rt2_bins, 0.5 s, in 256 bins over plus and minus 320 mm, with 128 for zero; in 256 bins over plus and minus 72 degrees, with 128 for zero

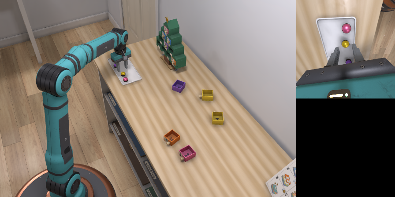R 686 271 62, 0 0 -100, -99 11 0, 40. Base. Camera -168 -968 1322, 45 54 -71, 75 -67 -3

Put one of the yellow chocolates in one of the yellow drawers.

0 128 128 122 129 128 128 163 128 128 128
